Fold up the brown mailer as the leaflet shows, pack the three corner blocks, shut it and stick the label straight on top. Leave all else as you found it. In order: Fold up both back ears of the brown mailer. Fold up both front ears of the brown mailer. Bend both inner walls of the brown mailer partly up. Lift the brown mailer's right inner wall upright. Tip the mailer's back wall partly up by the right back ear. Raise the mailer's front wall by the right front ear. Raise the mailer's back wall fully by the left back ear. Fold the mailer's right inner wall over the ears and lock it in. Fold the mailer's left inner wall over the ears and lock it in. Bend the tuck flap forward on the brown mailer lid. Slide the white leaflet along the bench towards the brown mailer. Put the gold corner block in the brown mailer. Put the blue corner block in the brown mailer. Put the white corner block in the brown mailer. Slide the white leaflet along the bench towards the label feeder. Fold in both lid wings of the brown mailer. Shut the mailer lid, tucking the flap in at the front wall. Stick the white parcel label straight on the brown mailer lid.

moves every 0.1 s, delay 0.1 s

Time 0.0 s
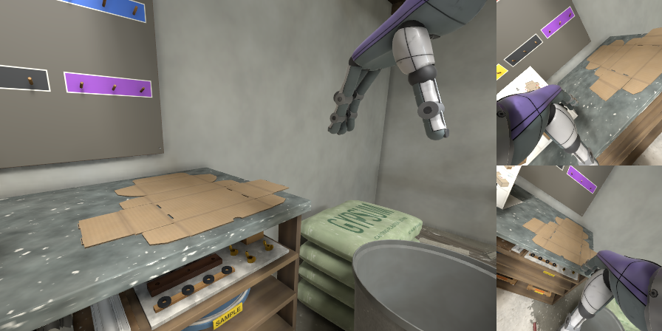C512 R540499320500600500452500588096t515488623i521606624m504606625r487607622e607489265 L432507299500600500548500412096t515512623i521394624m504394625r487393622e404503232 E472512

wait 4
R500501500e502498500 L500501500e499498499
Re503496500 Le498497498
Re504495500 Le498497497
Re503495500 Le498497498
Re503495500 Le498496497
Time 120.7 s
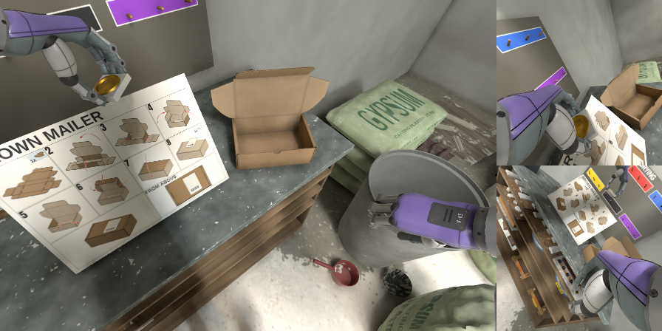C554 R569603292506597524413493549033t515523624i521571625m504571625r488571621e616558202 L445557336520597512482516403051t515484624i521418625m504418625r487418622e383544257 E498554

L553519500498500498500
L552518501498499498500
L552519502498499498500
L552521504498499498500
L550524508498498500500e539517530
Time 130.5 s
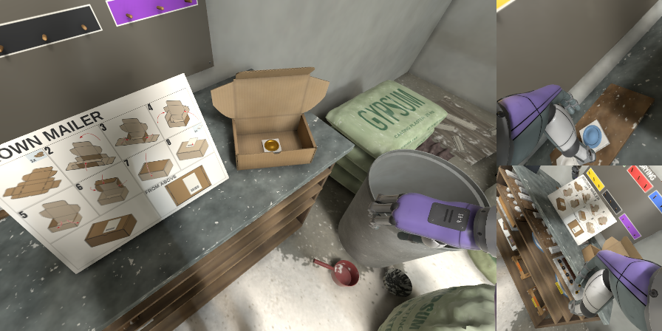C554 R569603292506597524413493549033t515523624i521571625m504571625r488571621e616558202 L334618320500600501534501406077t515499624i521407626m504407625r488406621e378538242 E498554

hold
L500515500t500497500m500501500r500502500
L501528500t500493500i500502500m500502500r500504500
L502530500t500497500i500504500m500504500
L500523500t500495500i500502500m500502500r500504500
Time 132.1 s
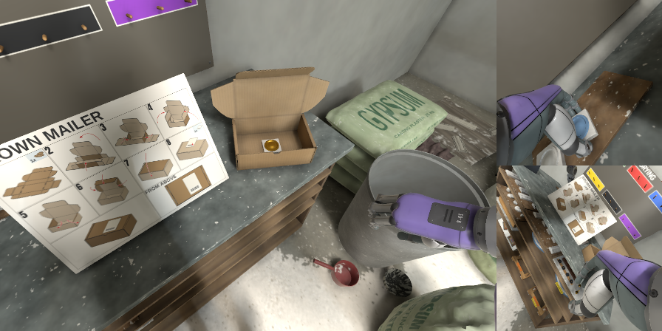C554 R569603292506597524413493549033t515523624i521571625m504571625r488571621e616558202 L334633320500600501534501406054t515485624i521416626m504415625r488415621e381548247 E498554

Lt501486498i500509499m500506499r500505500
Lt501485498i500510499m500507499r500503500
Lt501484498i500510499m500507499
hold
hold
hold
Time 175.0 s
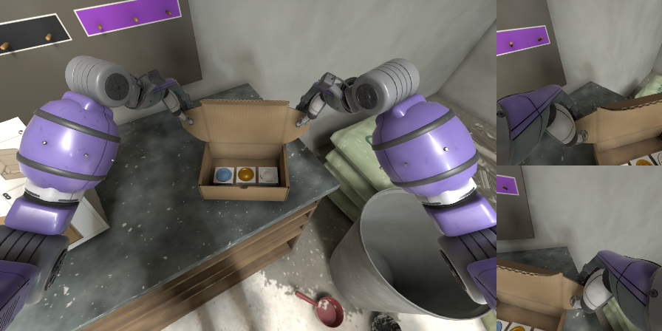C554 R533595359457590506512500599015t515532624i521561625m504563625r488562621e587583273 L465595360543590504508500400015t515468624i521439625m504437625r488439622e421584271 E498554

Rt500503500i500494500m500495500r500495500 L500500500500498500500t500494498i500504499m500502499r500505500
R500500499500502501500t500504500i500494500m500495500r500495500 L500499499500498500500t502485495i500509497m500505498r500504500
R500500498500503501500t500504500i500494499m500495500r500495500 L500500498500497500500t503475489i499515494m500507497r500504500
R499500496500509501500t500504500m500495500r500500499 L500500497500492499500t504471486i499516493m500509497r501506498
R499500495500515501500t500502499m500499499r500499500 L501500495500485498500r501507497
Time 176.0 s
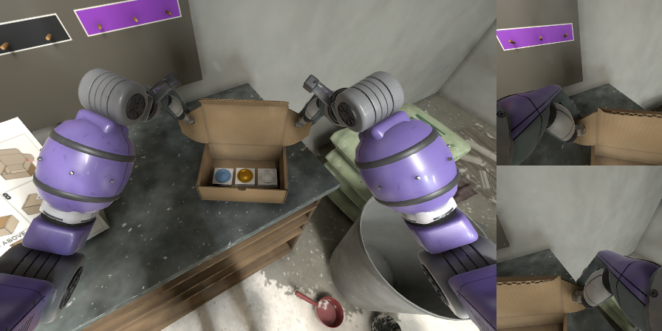C554 R533595356458588521544500590000t514539624i519551625m504553625r488555622e581589269 L465595357542588519541500409000t515458623i519447624m504445624r487444622e426590266 E498554

R497500494501519502500t505530485i499482492 L503501494500481499500
R496500495501519502500 L504501494501481498500
R496501495501519502500 L504501495501481498500
R495501494501518502500e482506501 L504501494501482498500
R495501494502516502500 L504501494502485497500
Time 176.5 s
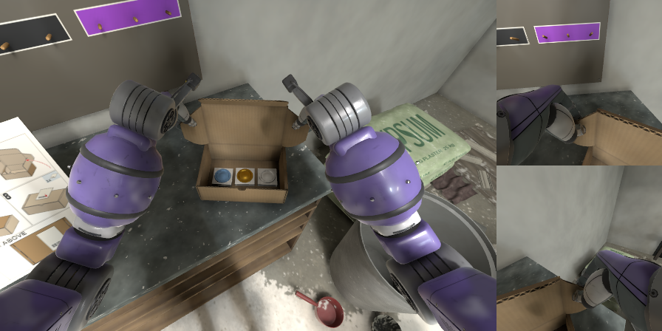C554 R532595354465586536572500570000t514539624i520550625m504553625r488555622e570594268 L467595355536587534569500428000t515459623i518447624m505445624r487444622e436595265 E498554

R495501494504512503500 L504501493504489496500e508506493
R495502494504507504500 L505501493505493496500e500504492
R496501495503503503500 L503501495503496497500e498502494
Ri500481490r500496498 Le499501498
Lr500503499
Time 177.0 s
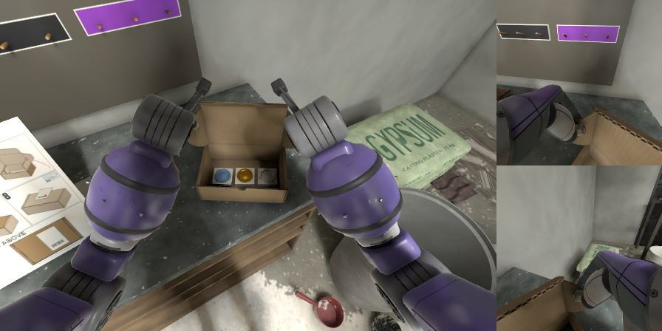C554 R530595351469583547583500556000t514539624i519551625m504552625r488554621e566596266 L468595352533583545581500441000t515458623i518446624m505446624r488446621e439597261 E498554

hold
R498500500t505528486i499483492m501494497r500498499 L502500500501500500500t504476488i502514494m500505498
R494500496503502502500t504524490i500486494m501495498 L503501497503499498500t503480491i502511495m500503498r500502499
R489501491506504504500t504520492i499488495m501496499r500499500 L506501493506498495500t502484493i501509496m500502499
R485501490508505505500t502517493i497489495m500497499 L508501491507497494500t501487494i499508497r500501500
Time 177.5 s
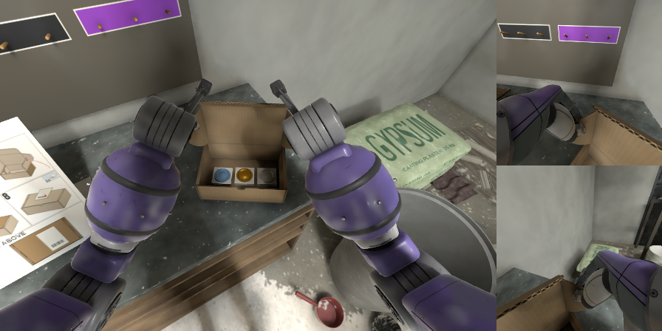C554 R529595350469582548584500555000t516539624i523551626m504552624r488553621e565597265 L469595352533582547581500442000t516458622i521445625m504446624r487446621e439597260 E498554

R484501492508505505500t501516494i495490496 L511501492508496494500t500490496i499509497m500501500e501505486
R485502495508504504500t501513495m500497499e495504491 L513502494507496495500t499491497i500509497e501504488
R486503496507503504500t501512496m500498499e499503493 L514503494507497495500t498493497r501501500
R488505494508502504500t500511496i498486495m500499500e501504489 L513505492507499495500t497493497m500500501
R488507490508500505500t499510496 L512507489508500495500t496494497i500512496
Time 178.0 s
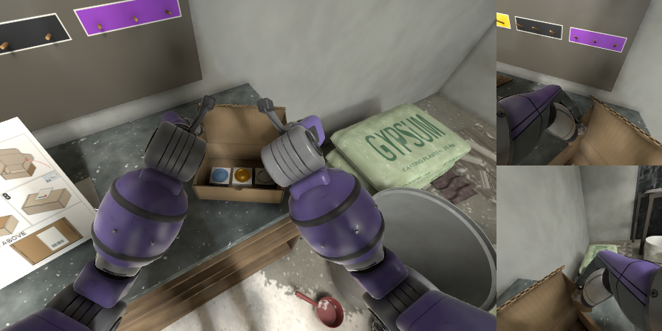C554 R523595347469572562589499546000t518540624i522556627m504552624r488552621e562600259 L473595349536572560586500449000t518457623i521439626m504445624r487447621e441600253 E498554

R489511485510499506500 L509511485510501494500t495495498m500501499
R492515482511498506500t497508497 L507515482511502493500
R494519481511498506500 L506519481511502493500
R495522482511497506500 L505521481511503492500t496495498m500502499
R496524485510497506500e517500470 L504523484510503493500e489499463
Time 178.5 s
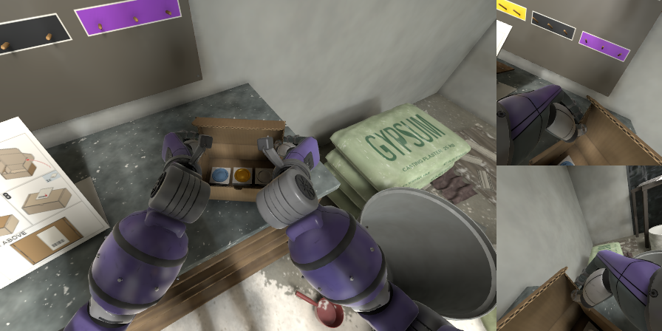C554 R521599340465556575590499543002t518540624i521559628m504554626r488552621e566603246 L474600342540556572587501451004t517459623i521435627m504443625r488448621e439604237 E498554

R497526486510497506500e515498473 L503524486510503493500e491498466
R498527488510498506500e513498476 L502526487510503493500e495497468
R499524489509498506500 L501524489509502494500e499497473
R499517493505498504500 L502516493505502496500e501498483
L503507497e500499494
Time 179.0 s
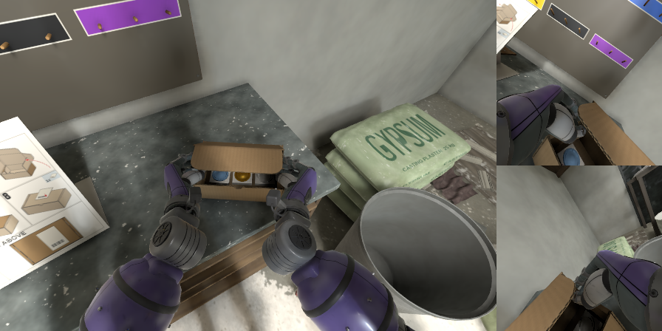C554 R522609333459537584590499544003t515538624i522557627m504555626r488552621e573602232 L473610335546537581587501450005t514460623i522436627m504443624r488448621e436603219 E498554

R497504500
R497503500499498500500
Lt501493498m500501500
L503501500t501494498i499514496
R498502500498498499500t502510497 L501500501499503500500t501496499i499513497m500500501
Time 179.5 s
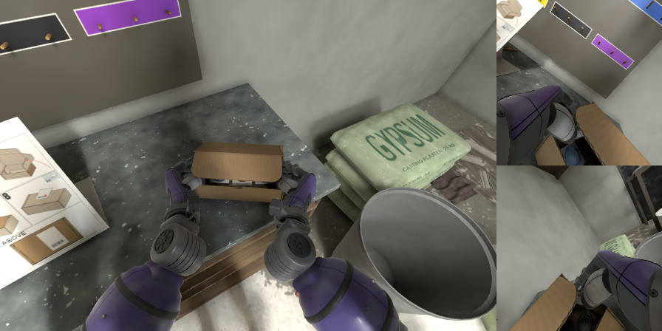C554 R522611332459534584590500544003t514538624i522557627m504555626r488552621e573602231 L473611334547535581587500450005t514460623i522436627m504443625r488448621e437602218 E498554

R498502500497498499500 L498499502498504501500t501498499i499509497
R499502500497498499500 L497499503497504502500t500499500i499503499m500499500
R499502500497498499500 L496499504497503502500i500499500m500500499
R499502500496498499500 L496498504497503502500t500499499i500498500m500499499r500499500
R500502500 L494497502497503502500t500499500
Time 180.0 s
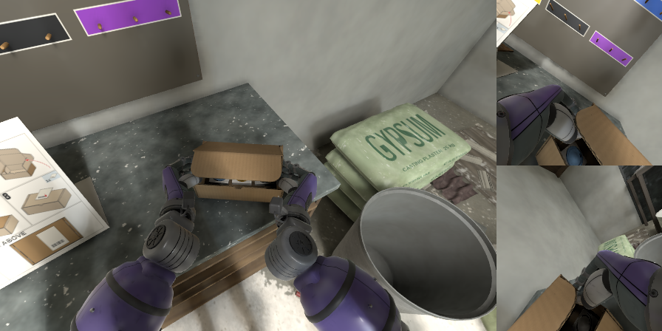C554 R522611332458537583589500545003t515538624i522557627m504554626r488552621e573602231 L472611334549538578585500447006t514462624i522437626m504443625r488448621e432602219 E498554

R500502500498499499500 L491493488497503502500t500501500i500498500m500499500r500498500
L488489475496504503500t500503500i500496500m500497500r500497500
Rt502511496i498485494 L484490480495509504500t500511500i500493499m500491500r500491500e457480494
L481493494495515505500t500505500i500501499m500497500e443471509
L479494503496518505500t501507500i500498500m500494501r500490500e439463518
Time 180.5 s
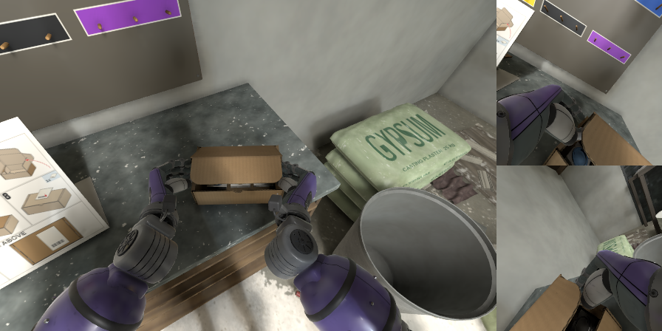C554 R521611332458539582589500545001t516537624i521553626m504552625r488552621e573602232 L467607328554546571580500440017t514468624i522432626m504439624r488444621e420597217 E498554

L479493505496519505500i499501500r499492501
L481493505496519505500t500505499i499497500m500494501r499492501
L484492506496519506500t500501500i499500500m500498500r500496500
L490488508496518507500t500503500i500497500m500496500r500495500
L497484508497517508500r500497500
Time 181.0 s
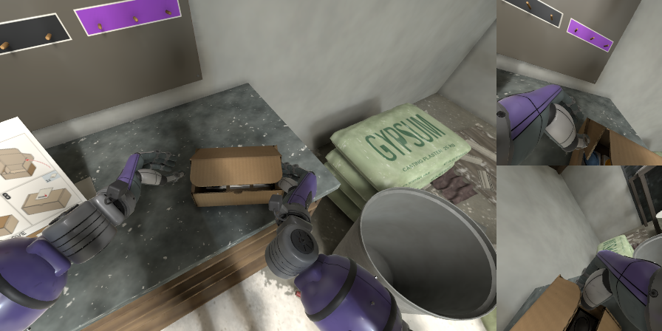C554 R522611332458539582589500546000t517536624i520551625m504551625r488552621e573602231 L459604329568556547556501417030t515477624i521431626m504431626r487431622e392575227 E498554

Rt499513496i500490496m500499499 L502480509497517510500t500503500i500496500m500496500r500496500
L506479509497517511500t500501500i500498500m500498500r500498500
L508477509498517511500t500503500i500497500m500497500r500497500
L509477508498517510500
L511478508498516510500t500503500i500497500m500497500r500497500
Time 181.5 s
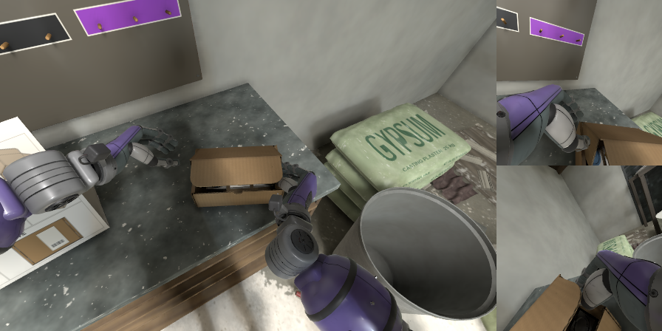C554 R522611332458539582589500545000t517536624i521551626m504551624r488552621e573602231 L460595332568570522528504404036t515479624i521427626m504427625r488427622e383556243 E498554

L515479507499516511500
L526484504502514513500t500502500m500498500r500498500
L538489500505510514500
L549495496508506515500e527525537
L555499494510503514500e536530539
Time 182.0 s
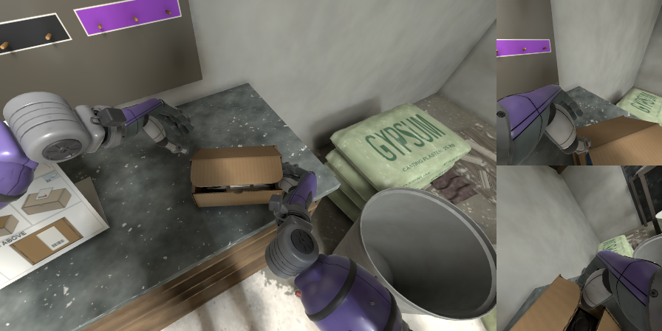C554 R522611332458540582589500545000t517536624i521551626m504551624r488552621e574602231 L470586334555583508502508400043t514482624i521424626m504424626r487423622e387556257 E498554

L558501493511502513500e545532540
Rt498513496i499491496 L555501493510501512500e549529536
L535501495507500508500e533517523
Le514506509
hold
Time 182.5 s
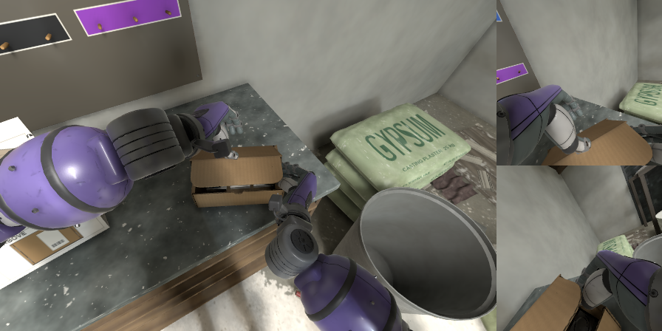C554 R522611332458539582589500545000t516537624i521552625m504551624r488552621e573602231 L495587332536591521495524403043t515482624i521424626m504424626r487423622e407570275 E498554

hold
hold
hold
R499500500499497500500t499506498i500495498 L499505496500497500500
R499499500499495500500t500501500i500501500m500500501 L499509492501493500500
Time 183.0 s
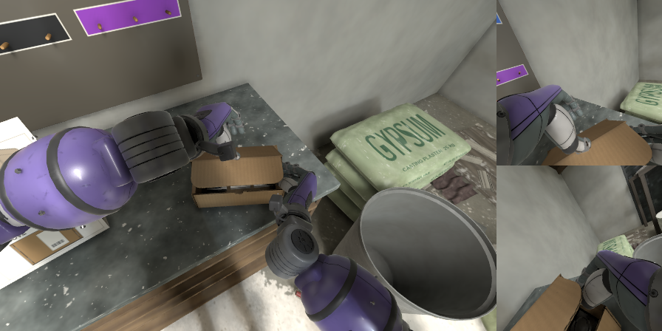C554 R522611332458539582589500546000t516537624i521552626m504551624r488552621e573602231 L495587332535591521495524403043t515482624i521424626m504424626r487423622e407570275 E498554

R498499500500494500500t500499500m500501500r500501500 L499512489501492500500
R498498500500494500500 L499511490501492500500
R498498500500494499500t500499500i500500499r500502500 L499507494501495500500
R499497498499494499500t500501500i500499500r500501500
R504494486498496498500t500495499i500505499m500506500r500506500
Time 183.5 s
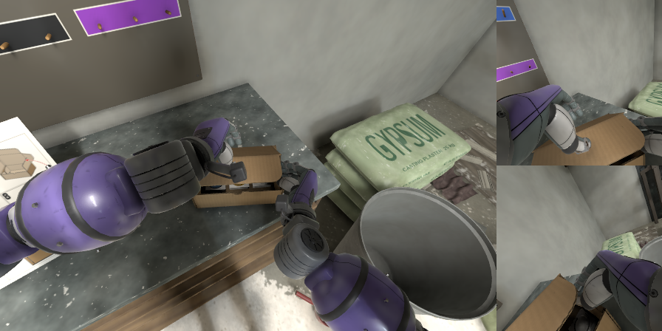C554 R521611332451540577584500554004t516535625i521555626m504552624r488553621e578600232 L495592328533591527506526404043t514482624i521424626m504424626r487423622e410575272 E498554

R510491475496496497500t499497499m500505500r500504500e522490488 Lt501501500
R518493481495492496500t499491499i500510499m500510501r500509501e536482495
R522496496494486495500t499497500i500504500m500505501r500504501e548472508
R524498507494483494500t499494501i500507501m500509501r500508501e551465516
R524499509494483493500i500503500m500505500r500505500e549460519
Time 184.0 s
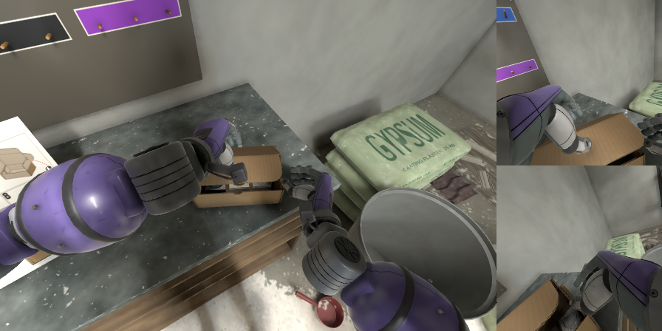C554 R527608325444549567576499565019t516528624i521563625m504561625r488562621e593593231 L495591328533591527506526404043t515483624i521424626m504424626r487423622e410575272 E498554

R522499509494483492500t500492500i500508500m500509500r500510500 L500503499
R518497509495483492500t500499500i500502500m500502500r500502500 L500504498501500500500
R513496510495484490500t500495500i500506500m500506500r500506500 L500505497502500500500
R509495511496485488500t500499500i500502500m500502500r500502500 L500505496502500500500
R503494511497486487500t500497500i500505500m500505500r500505500 L500505496502500500500t499501501
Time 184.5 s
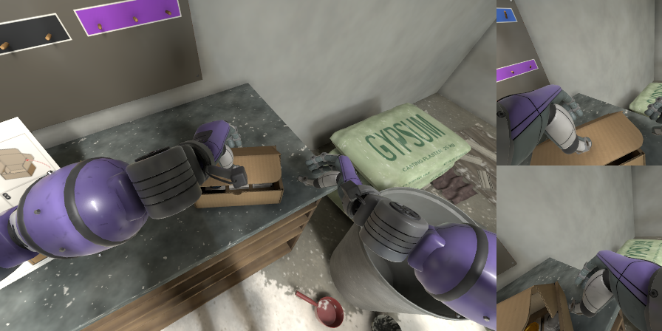C554 R537608329435563542553497585031t515523625i521569625m504569625r488570622e614573241 L495593327533590528506527404043t516482624i521424626m504424626r487423622e409576271 E498554

R499493511497486486500t500499500i500502500m500502500r500502500 L500504497502500500500
R496493511497487486500t500498500i500503500m500503500r500503500 L500504497502500501500
R495492511498487485500t500498500 L500505497502500501500t499502500
R495492511498487485500t500498500i500502500m500502500r500502500 L500505497502500500500
R495492510498487485500t500498500m500502500 L500505497502500500500t498503500
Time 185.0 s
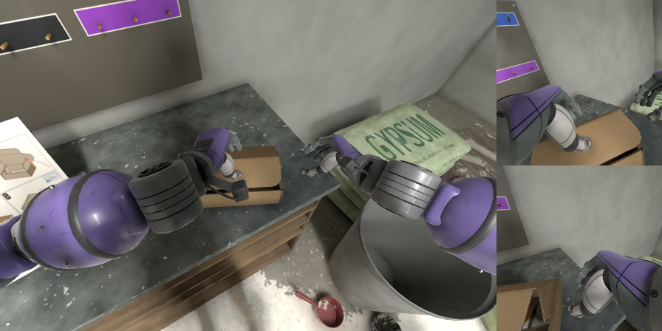C554 R537605334445580524529491595040t515520625i521574625m504574625r487575622e616564253 L495595325532590531506531405042t516481625i521424626m504424626r487423622e409578269 E498554

R495493511498487486500t500498500i500501500r500502500 L500504497502500500500t498503500
R494493511498487486500t500498500i500502500m500502500r500502500 L500504498502500500500
R494492511498487485500 L500503499
R494492510498486485500t500498500i500502500m500502500r500502500 L500502500501500500500
R494493510498487486500m500501500r500501500
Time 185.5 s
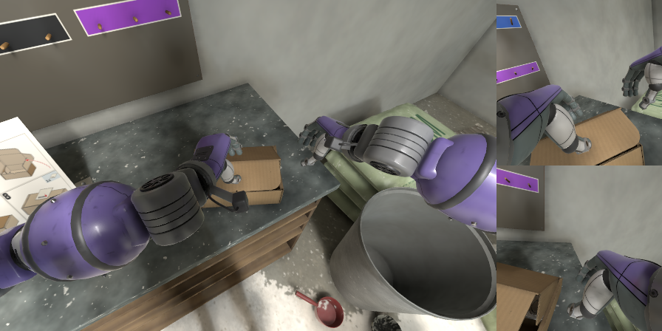C554 R535601339464593510503490599045t515517625i521577625m504577625r487577622e613561265 L495596324532589534506534406044t515483625i521424626m504424626r487423622e409579267 E498554

R494493511499486486500t500498500i500502500m500501500r500502500
R494494511500486486500i500501500m500501500r500501500e489492523
R493495510500486487500t500498500i500502500m500502500r500502500 L500500500t499502500
R492496510500485488500 Lt499502499
R491497510501484490500t500498500i500502500m500502500r500502500
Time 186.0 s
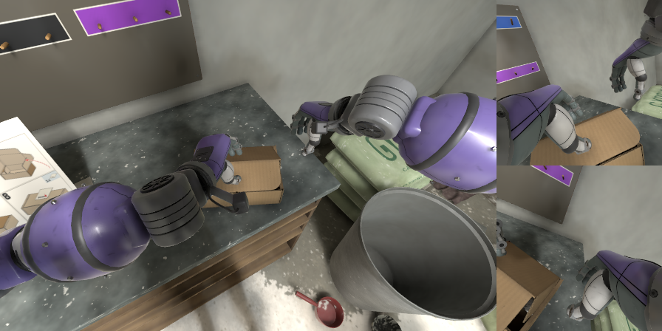C554 R532598344487599503477494597049t515515625i521579625m504579625r487579622e607558277 L495596324532588534506534406044t515483625i521424626m504424626r487423622e409579266 E498554

R490498511502483491500
R490499511502482493500t500498500i500502500m500502500r500502500
R489500510503481494500 Lt500499500
R489500509504482496500t501498500i500502500m500502500r500502500
R489501509504482496500
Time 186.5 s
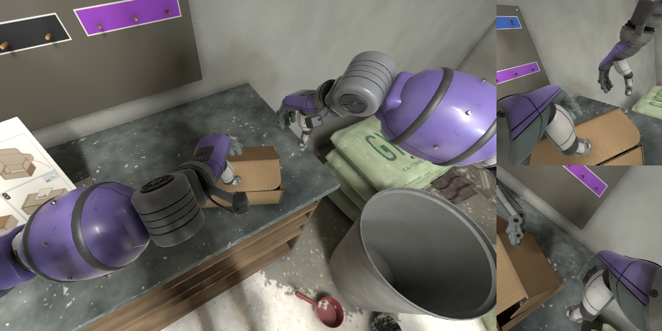C554 R528597349502600505447497585054t514513625i521581625m504581625r487582622e602555284 L495596324532588534506534406045t514484624i521424626m504424626r487423622e409579266 E498554

R489502510503481497500t500498500i500502500r500502500
R488502510503481498500i500501500m500501500r500501500 Lt501499501
R488502509504481498500t500498500i500502500m500502500r500502500
R488502509504481498500i500501500r500501500
R489503509504480497500t500498500i500502500m500502500r500502500 Lt501498501
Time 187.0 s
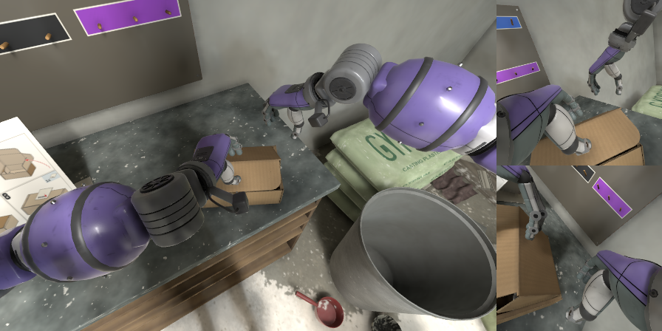C554 R522598354504599512422496562058t515510625i521583625m504583625r487584622e598555289 L495596324532588534506534406044t515484624i521424626m504424626r487423622e409579266 E498554

R489502509503481497500 Lt500498500
R489502509503481497500t500498500i500502500m500502500r500502500e488495511
R488503509504481498500
R487503510504481498500t500498500i500502500m500502500r500502500
R485507510504481497500
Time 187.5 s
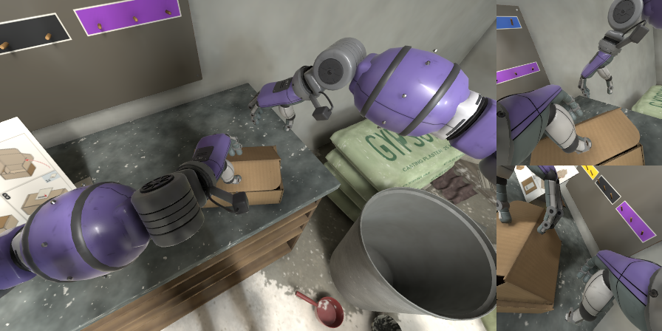C554 R515599359503598520405497531063t515508625i521586625m504586625r487586622e591553294 L495596324532588534506534406043t515482625i521424626m504424626r487423622e409579266 E498554

R481512510504481497500
R475524509503485498500
R469535507502490499500
R466543505
R468542504 Lt500500499
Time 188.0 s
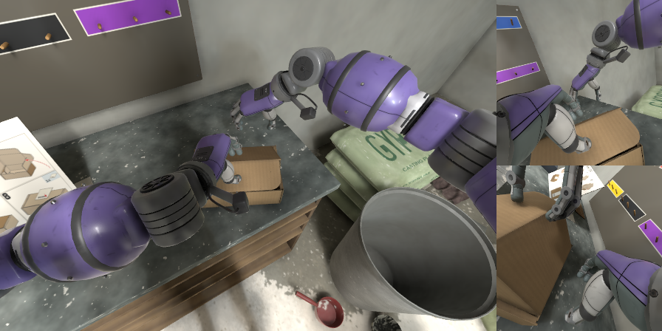C554 R504609364501597525400500503065t515507625i521587625m504587625r487588622e577557300 L495596324532588534506534406043t515482625i521424626m504424626r487423622e409579267 E498554

R480527502
R493509501
hold
hold
hold
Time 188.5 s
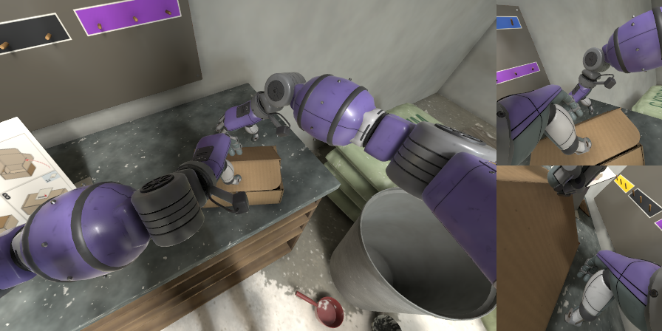C554 R495620365500597526400500502065t515507625i521587625m504587625r487588622e567562301 L495596324532588534506534406043t515482624i521424626m504424626r487423622e409579267 E498554

hold
L500501500t500500501
hold
Lt500501501
hold
hold
